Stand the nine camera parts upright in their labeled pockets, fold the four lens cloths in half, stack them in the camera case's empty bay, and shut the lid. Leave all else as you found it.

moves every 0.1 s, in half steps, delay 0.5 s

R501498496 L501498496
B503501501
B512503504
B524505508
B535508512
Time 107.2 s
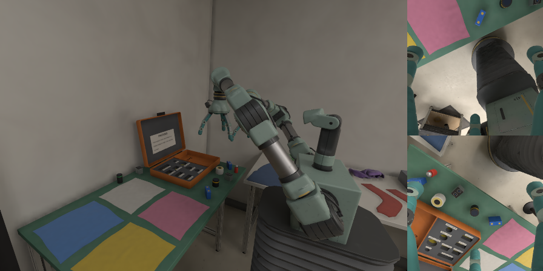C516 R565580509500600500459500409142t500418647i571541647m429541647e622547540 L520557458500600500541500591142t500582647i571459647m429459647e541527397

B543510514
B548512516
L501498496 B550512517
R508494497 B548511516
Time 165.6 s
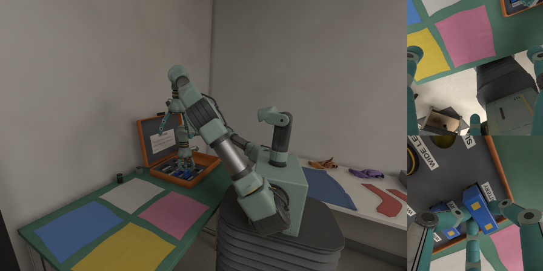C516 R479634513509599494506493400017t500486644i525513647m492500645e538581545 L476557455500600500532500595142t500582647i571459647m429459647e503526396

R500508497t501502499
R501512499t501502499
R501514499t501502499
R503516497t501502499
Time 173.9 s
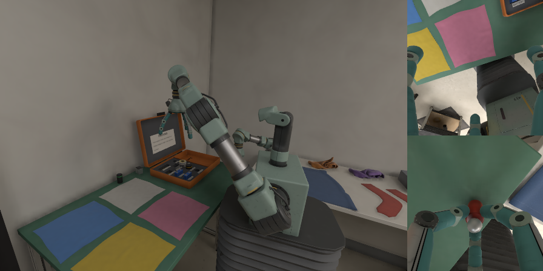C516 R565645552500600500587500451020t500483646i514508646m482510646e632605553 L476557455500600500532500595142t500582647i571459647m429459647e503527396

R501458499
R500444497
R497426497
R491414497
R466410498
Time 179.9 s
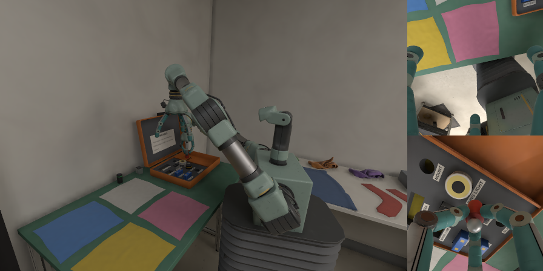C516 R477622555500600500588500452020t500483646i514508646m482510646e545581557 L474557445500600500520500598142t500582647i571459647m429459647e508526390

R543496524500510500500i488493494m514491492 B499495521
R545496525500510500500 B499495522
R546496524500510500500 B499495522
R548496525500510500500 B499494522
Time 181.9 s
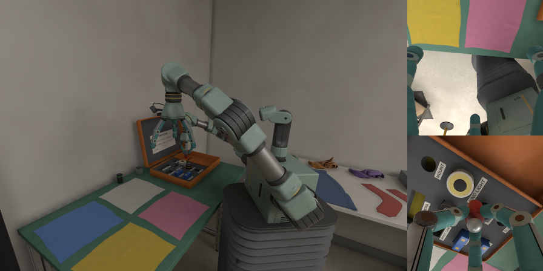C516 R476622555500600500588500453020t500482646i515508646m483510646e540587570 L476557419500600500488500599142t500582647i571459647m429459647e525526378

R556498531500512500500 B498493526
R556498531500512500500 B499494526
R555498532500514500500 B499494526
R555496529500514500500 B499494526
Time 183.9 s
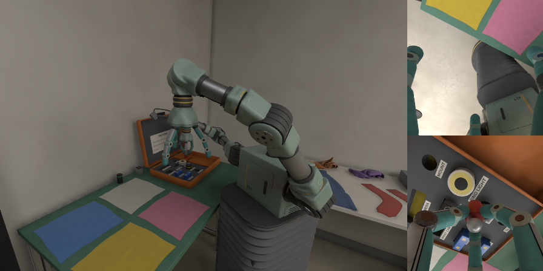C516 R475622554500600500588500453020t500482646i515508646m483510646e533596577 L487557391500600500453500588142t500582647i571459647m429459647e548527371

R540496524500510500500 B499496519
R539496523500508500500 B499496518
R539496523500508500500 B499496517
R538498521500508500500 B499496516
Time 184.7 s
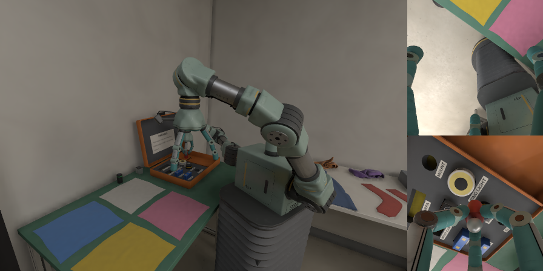C516 R475622554500600500588500453020t500482646i515508646m483510646e532596578 L493557384500600500443500582142t500582647i571459647m429459647e555527371

R529498516500506500500 B499497513
R529496516500506500500 B499498512
R526496513500506500500 B500498511
R522496512 B500498510
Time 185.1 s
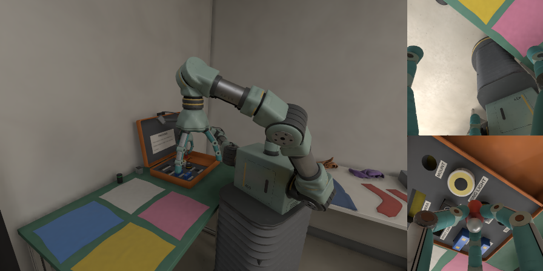C516 R475622554500600500588500453020t500482646i515508646m483510646e532596578 L495557382500600500440500580142t500582647i571459647m429459647e558527371

R520496511500504500500 B500497509
R517496511500504500500 B499498508
R519498512500504500500 B499498507
R517496508501504501500 B500499506
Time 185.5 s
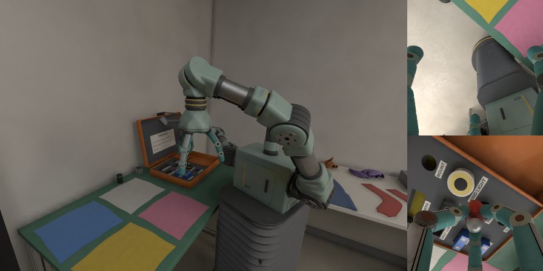C516 R476622554500600500588500453020t500482646i515508646m483510646e532596578 L497557380500600500436500577142t500582647i571459647m429459647e561527371

R516496507 B500499505
R510496504500502500500 B500499504
R510496504500502500500 B500499503
B500499503
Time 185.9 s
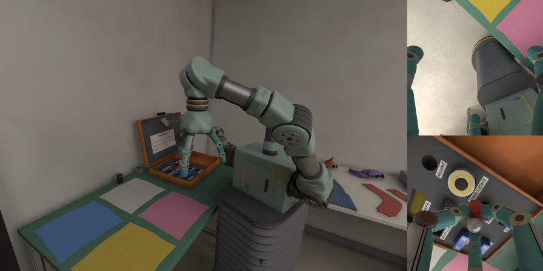C516 R475622554500600500588500453020t500482646i515508646m483510646e532596578 L498557378500600500435500576142t500582647i571459647m429459647e562527372

R506498503
hold
Rt499511495i487494494m513491493
R504496498
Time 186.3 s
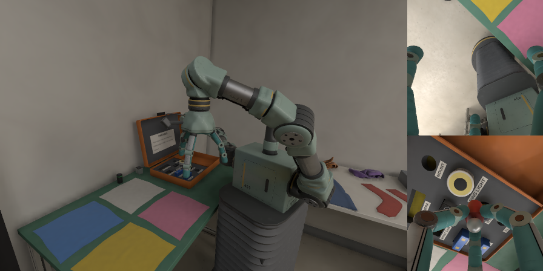C516 R476622554500600500588500453020t500482646i515508646m483510646e533596578 L499557377500600500433500575142t500582647i571459647m429459647e563527372

hold
hold
hold
R496498504
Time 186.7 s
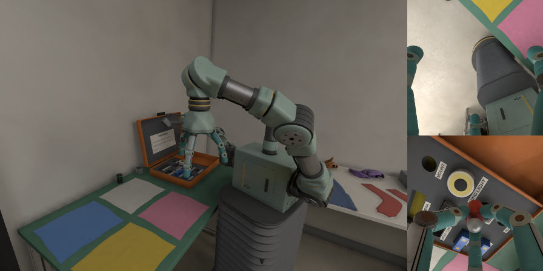C516 R476622554500600500588500453020t500482646i515508646m483510646e533596578 L499557377500600500433500574142t500582647i571459647m429459647e563527372

R488498510
R475500518
R465500525e479484496
R453502533e476476497
R443504540e472468495
R432506546e463464493
R425510551e454466490
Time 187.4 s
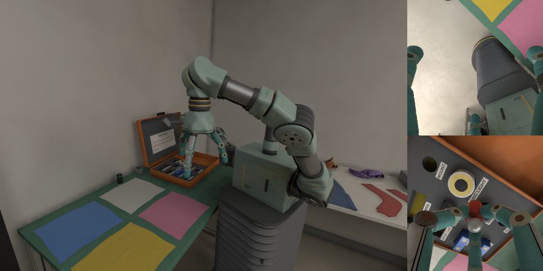C516 R475622554500600500588500453020t500482646i515508646m483510646e532596577 L499557377500600500433500574142t500582647i571459647m429459647e563527372

R431520548e454476490
R445530539e466490493
R467540524e481502496
R486542512
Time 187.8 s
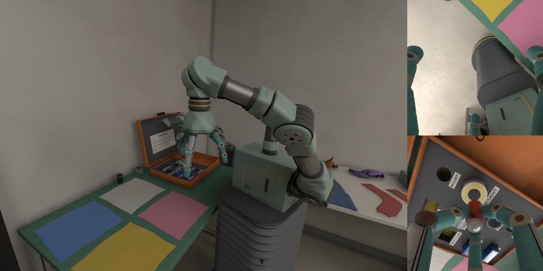C516 R469623559500600500588500453020t500482646i515508646m483510646e529593577 L499557377500600500433500574142t500582647i571459647m429459647e563527372

R497536503
R501526501
hold
R503504500
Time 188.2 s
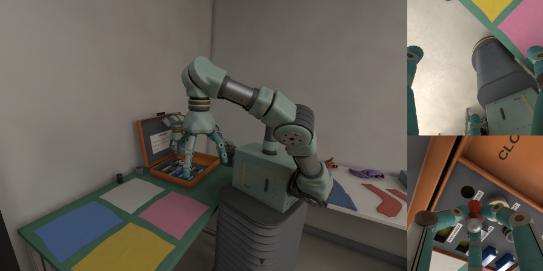C516 R455626568501600500588499453020t500482646i515508646m483510646e522588576 L499557377500600500433500574142t500582647i571459647m429459647e563527372

hold
hold
hold
R503498500
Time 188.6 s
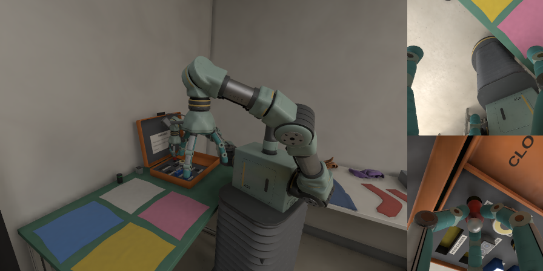C516 R453633569500600500588500453020t500482646i515508646m483510646e521590576 L499557377500600500433500574142t500582647i571459647m429459647e564526371

hold
R501502499
R501504499
R501508499
R503510500
R503514500
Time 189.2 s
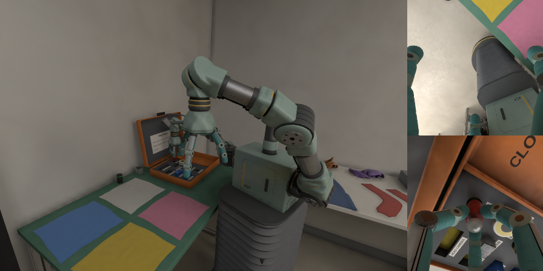C516 R453634569500600500588500453020t500482646i515508646m483510646e522591576 L499557377500600500433500574142t500582647i571459647m429459647e564526371

R503516500
R503516500
R503514500
R503510500
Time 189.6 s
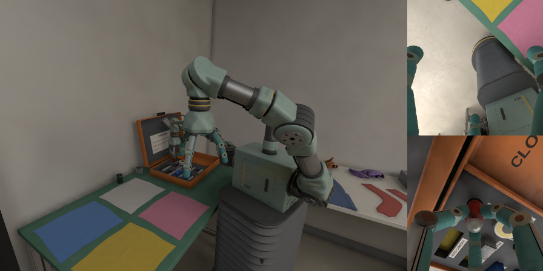C516 R453635569500600500588500453020t500482646i515508646m483510646e521592576 L499557377500600500433500574142t500582647i571459647m429459647e564526371

R503508500
R503506500
hold
hold
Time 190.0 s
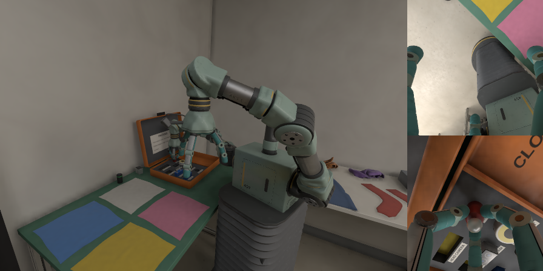C516 R453638569500600500588500453020t500482646i515508646m483510646e522593576 L499557377500600500433500574142t500582647i571459647m429459647e564526371

hold
R503498500t499508496i490495495m510494495
Rt500503499i497498499m503498499
Rt500499500i501500500m499500500
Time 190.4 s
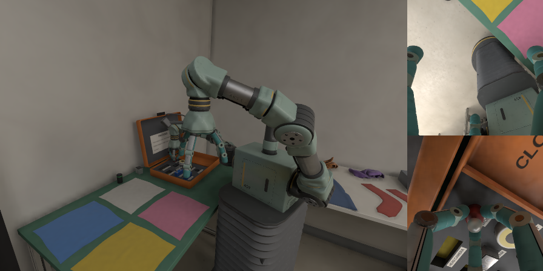C516 R453641569500600500588500453020t500482646i515508646m483510646e522595576 L499557377500600500433500574142t500582647i571459647m429459647e564526371

Rt500498500i502501500m498501500
Rt500497500i503502500m498501500
Rt500496500i504502500m497502500
Rt500494500i507504500m495503500
Rt500495500m497502500
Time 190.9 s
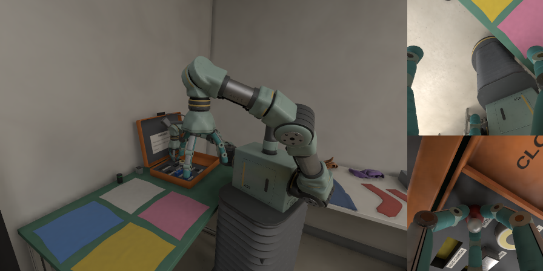C516 R453641569500600500588500453021t500482646i515508647m482510646e522595576 L499557377500600500433500574142t500582647i571459647m429459647e564526371

hold
hold
hold
hold
R503486500t500493500i505503500m495503500
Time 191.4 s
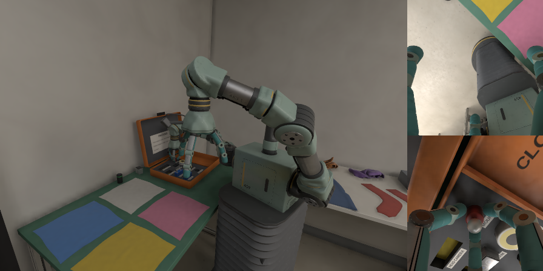C516 R453641569500600500588500453031t500477646i520511647m478512646e522595576 L499557377500600500433500574142t500582647i571459647m429459647e563527372

R503474500
R504456498t500495500i504503500
R503442497e487474496
R497430486501504501500
R489428468501510501500
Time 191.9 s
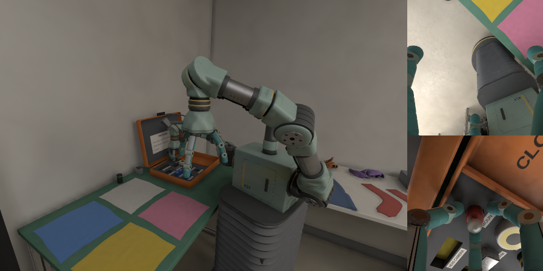C516 R453641569500600500588500453038t500473646i524513647m476514647e522595576 L499557377500600500433500574142t500582647i571459647m429459647e564526371

R475444439501522501500
R463464408499530501500e440486482
R455482390499538501500e426502477
R452490381499540501500e413514470
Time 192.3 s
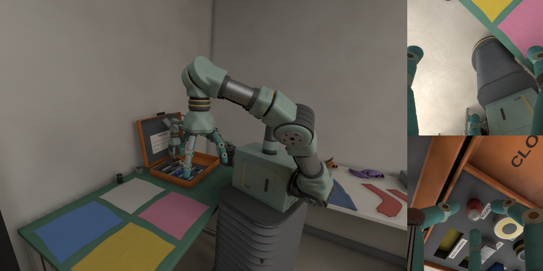C516 R453634569500600500588500453049t500467647i528516647m472516647e522591576 L499557377500600500433500574142t500582647i571459647m429459647e564527371

R452492381500540503500e407522465
R453492380500540503500
R453492380500540503500
R452492381499540501500
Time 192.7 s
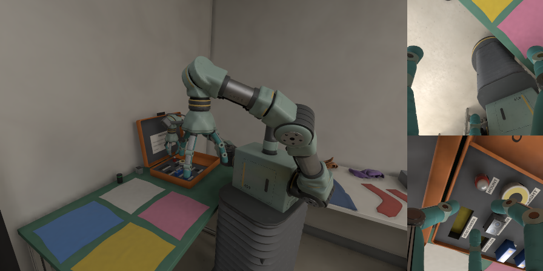C516 R448626558499600501581501442050t500467647i528516647m472516647e516587574 L499557377500600500433500574142t500582647i571459647m429459647e563527372

R449492381499540501500
R447492384499540501500
R437492392500542503500
R426494401499542504500
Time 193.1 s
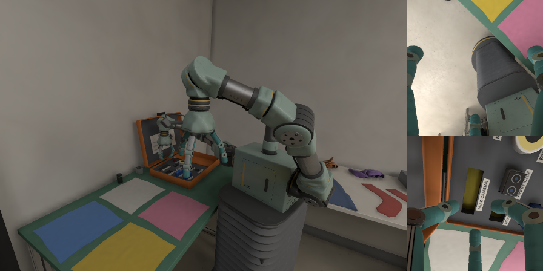C516 R440625541498600501568502427050t500467647i528517647m472516647e501590569 L499557377500600500433500574142t500582647i571459647m429459647e563527372

R409494418500540506500
R396496436500536506500e417504404 Le494504503
R385498459500532506500e427490405
R379498480502530507500e437476409
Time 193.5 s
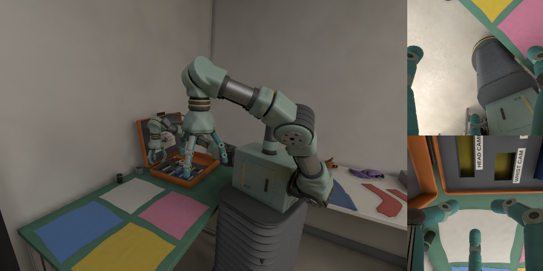C516 R430624519498600501546502411050t500467647i528517647m472516647e485591559 L499557377500600500433500574142t500582647i571459647m429459647e564526372

R375498499502526507500e444466407
R376498507502524507500e451462400
R386502511502520510500e453462398
R403510510503518508500e463468397
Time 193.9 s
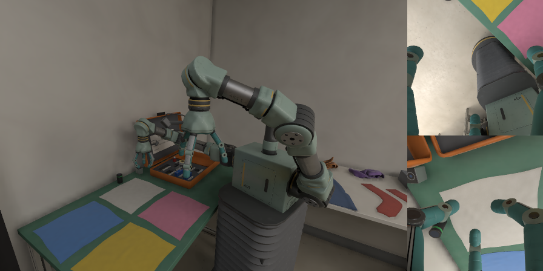C516 R414624505496600502525503403050t500467647i528517647m472516647e469594544 L499557377500600500433500574142t500582647i571459647m429459647e564526372

R431524509502512507500e473484420
R459536508
R482538508
R495532506500502503500
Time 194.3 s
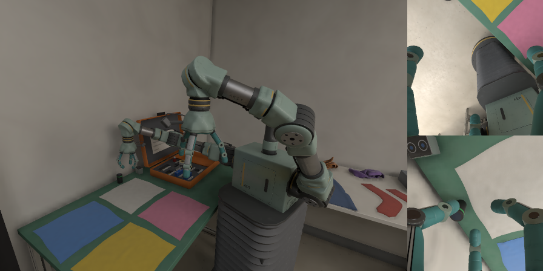C516 R392624504494600503509504401050t500467647i528517647m472516647e459589529 L499557377500600500433500574142t500582647i571459647m429459647e564526371

R500518503
hold
hold
hold
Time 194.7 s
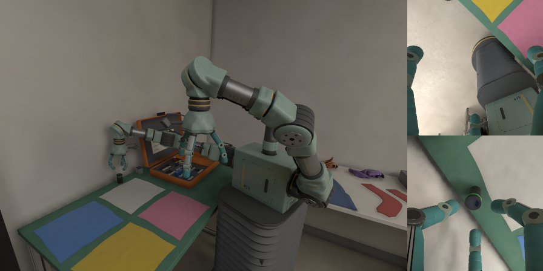C516 R380629505492600505502505400050t500467647i528517647m472516647e454585515 L499557377500600500433500574142t500582647i571459647m429459647e564527372

hold
hold
R506500500
R506506500
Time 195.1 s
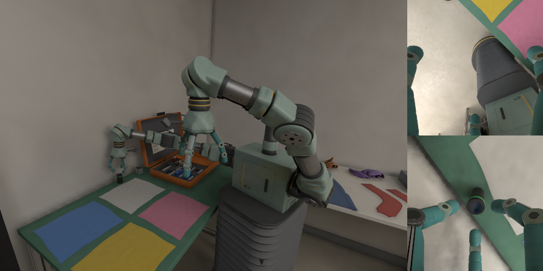C516 R380633506491599505501505400050t500467647i528517647m472516647e454587515 L499557377500600500433500574142t500582647i571459647m429459647e564526372

R503514500
R503518500
R501524501
R501530501
R501528501
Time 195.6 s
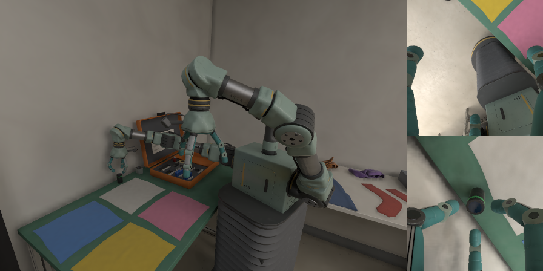C516 R380633506491599505501505400050t500467647i528517647m472516647e454587515 L499557377500600500433500574142t500582647i571459647m429459647e564526372

R501524501
R504516501
R504510501
hold
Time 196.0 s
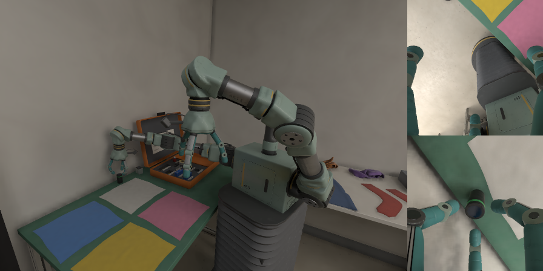C516 R379637506491599505501505400050t500467647i528517647m472516647e454589516 L499557377500600500433500574142t500582647i571459647m429459647e564527372

hold
hold
Rt500504500i496498500m504498500
Rt500505500i495497500
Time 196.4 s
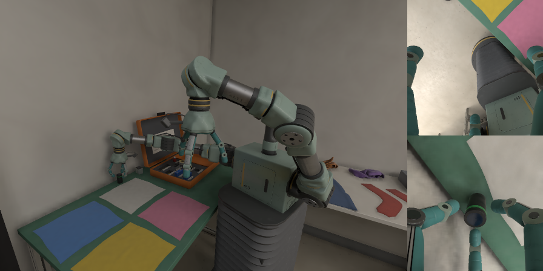C516 R379641506491599505501505400050t500467647i528517647m472516647e454592516 L499557377500600500433500574142t500582647i571459647m429459647e564526372

Rt500505500m504498500
Rt500505500i495497500m504497500
Rt500505500i495497500m504497500
Rt500505500i495497500m504497500
Rt500505500i495497500m504498500
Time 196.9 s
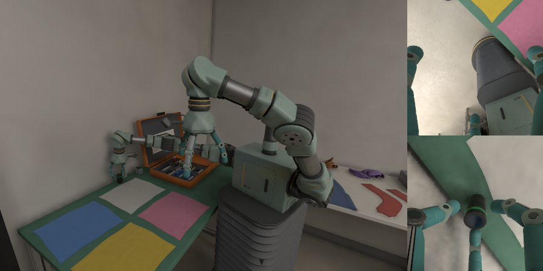C516 R379642506491599505501505400046t500469647i527516647m473515647e454592516 L499557377500600500433500574142t500582647i571459647m429459647e564526372

Rt500505500i495497500m505498500
Rt500501499i498499499m502499499
Rt500504498i493496497m507496497
Rt500509496i488493494m512493494
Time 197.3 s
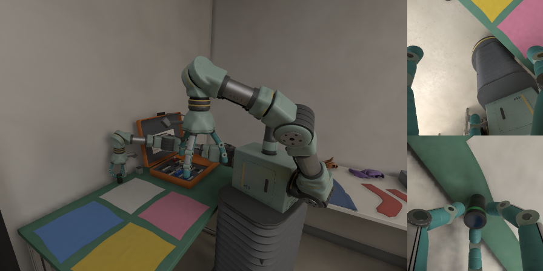C516 R379642506491599505501505400033t500476647i521512647m478512647e454592516 L499557377500600500433500574142t500582647i571459647m429459647e564526372

Rt500511495i485492492m514492493
hold
Rt500510496
Ri487492493
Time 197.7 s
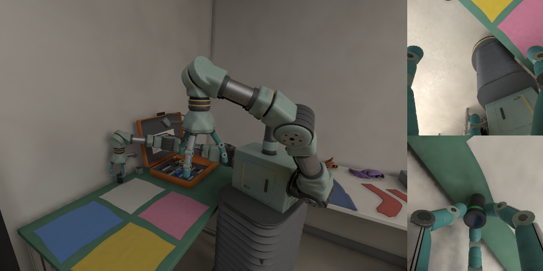C516 R379642506491599505501505400029t500478647i519511647m479512647e454592516 L499557377500600500433500574142t500582647i571459647m429459647e564526372

hold
hold
R506486500
R507472498
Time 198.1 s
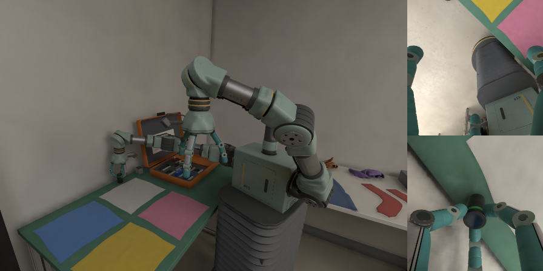C516 R379642506491599505501505400027t500479646i518510646m480511646e454592516 L499557377500600500433500574142t500582647i571459647m429459647e564527372

R508454497
R511440494500498500500
R515426490
R523416481500494500500
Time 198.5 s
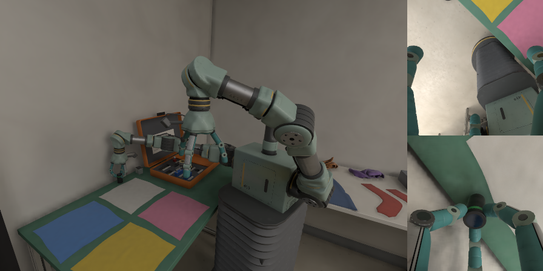C516 R379642506491599505501505400027t500479646i518510646m480511646e454592516 L499557377500600500433500574142t500582647i571459647m429459647e564526372

R543420460501486501500
R566432438501474501500e514474535
R584456419500466500500
R592476411500462500500
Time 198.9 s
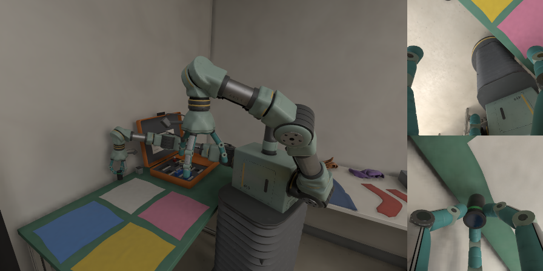C516 R380635506491599505502505400027t500479646i518510646m480511646e454589516 L499557377500600500433500574142t500582647i571459647m429459647e564526372

R593488406499462499500i486493493
R593492406500460497500
R593494403500460497500
R594494405501460499500
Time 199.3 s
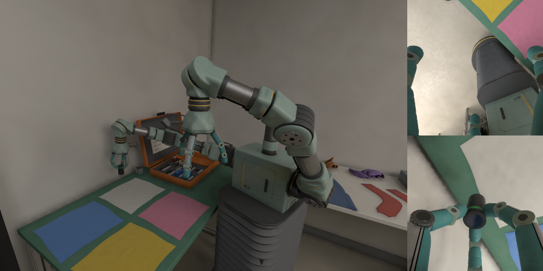C516 R386623498490599505511506401027t500479646i518510646m480511646e456584519 L499557377500600500433500574142t500582647i571459647m429459647e564526372

R594492405500460500500
R593492406499460499500
R592492405499460499500
R590494406499460499500
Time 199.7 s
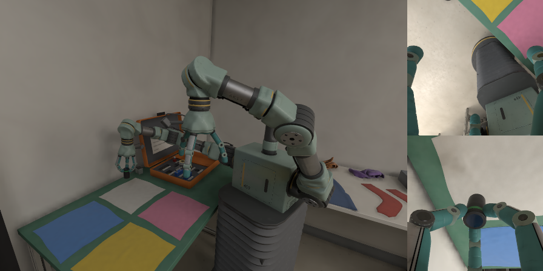C516 R401621483489599502533506406027t500479646i518510646m480511646e458584525 L499557377500600500433500574142t500582647i571459647m429459647e564526372

R585492412499462499500
R575492422499466499500
R563494436500474500500
R552494447500478500500
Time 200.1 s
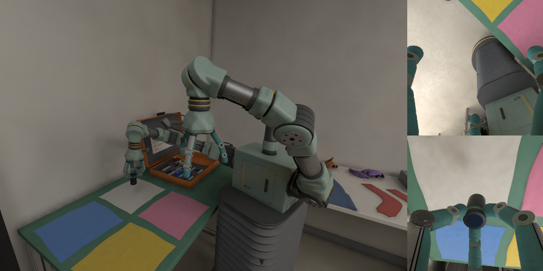C516 R416620466489599500554506416027t500479646i518510646m480511646e457584524 L499557377500600500433500574142t500582647i571459647m429459647e564526372

R538494462500484500500
R527494474500488500500
R518496487
hold
